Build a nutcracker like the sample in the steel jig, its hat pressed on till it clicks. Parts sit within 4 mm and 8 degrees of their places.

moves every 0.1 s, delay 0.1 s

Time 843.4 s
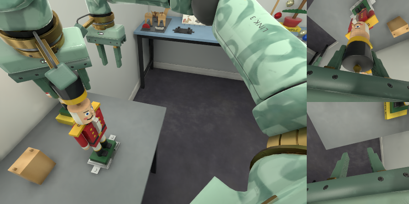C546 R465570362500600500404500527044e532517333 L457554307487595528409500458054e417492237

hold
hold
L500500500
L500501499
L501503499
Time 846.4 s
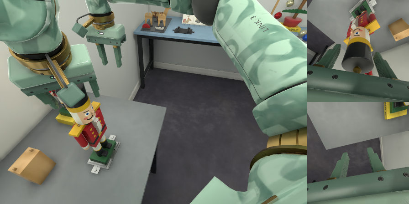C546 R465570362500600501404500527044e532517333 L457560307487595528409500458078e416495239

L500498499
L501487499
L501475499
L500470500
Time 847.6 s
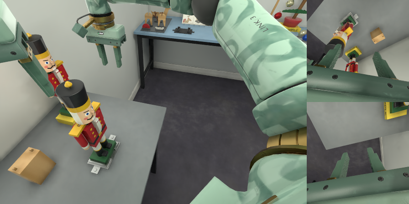C546 R465570362500600500404500527044e532517333 L446544284494599513409500458075e405488219

L481522457490500496500
L484520463491500496500
L487516470492500497500
L492509482
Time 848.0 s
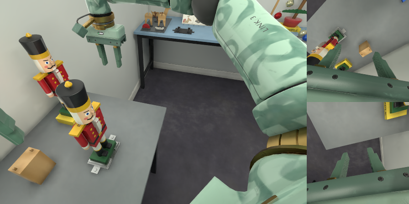C546 R465570362500600501404500527044e532517333 L439552268500600501409500458075e396492210

L498503493
hold
hold
hold
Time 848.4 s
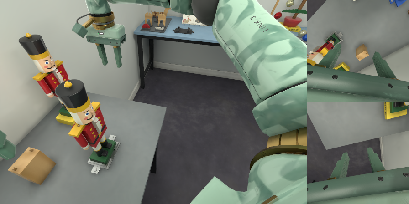C546 R465570362500600501404500527044e532517333 L438553267500600499409499458075e395493209

hold
hold
hold
hold
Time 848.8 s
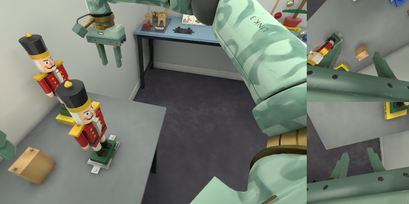C546 R465570362500600501404500527044e532517333 L438553267500600499409499458075e396493209

hold
hold
hold
hold
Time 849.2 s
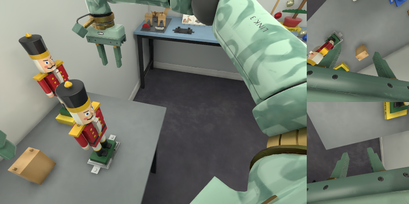C546 R465570362500600501404500527044e532517333 L438553267500600499409499458075e396493209

done
